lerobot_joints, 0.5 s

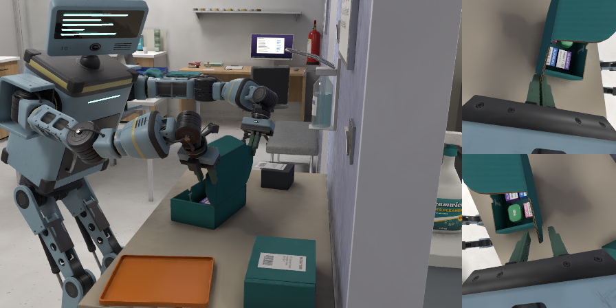R joints 101 18 -47 45 83 -95 -67, 669 -158 187, -2 53 -85, 100 1 -2, 36. L joints 115 25 -89 48 119 -80 -69, 667 168 186, -1 -52 -85, -100 -1 1, 2. Torso joints 425. Base. Camera 1361 -1399 672, -43 86 -28, 89 45 1
{"right_j1.pos": 100.6, "right_j2.pos": 17.7, "right_j3.pos": -47.3, "right_j4.pos": 45.2, "right_j5.pos": 83.0, "right_j6.pos": -95.4, "right_j7.pos": -67.5, "right_grip.pos": 32, "left_j1.pos": 114.7, "left_j2.pos": 25.1, "left_j3.pos": -89.0, "left_j4.pos": 47.6, "left_j5.pos": 118.9, "left_j6.pos": -79.5, "left_j7.pos": -69.3, "left_grip.pos": 2, "t1.pos": 425.3, "forward.pos": 0.0, "left.pos": 0.0, "turn_left.pos": 0.0}

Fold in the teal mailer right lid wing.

{"right_j1.pos": 100.5, "right_j2.pos": 17.8, "right_j3.pos": -47.2, "right_j4.pos": 45.4, "right_j5.pos": 83.0, "right_j6.pos": -95.3, "right_j7.pos": -67.5, "right_grip.pos": 0, "left_j1.pos": 114.7, "left_j2.pos": 25.1, "left_j3.pos": -89.0, "left_j4.pos": 47.5, "left_j5.pos": 118.9, "left_j6.pos": -79.6, "left_j7.pos": -69.3, "left_grip.pos": 0, "t1.pos": 425.4, "forward.pos": -0.1, "left.pos": 0.0, "turn_left.pos": 0.0}
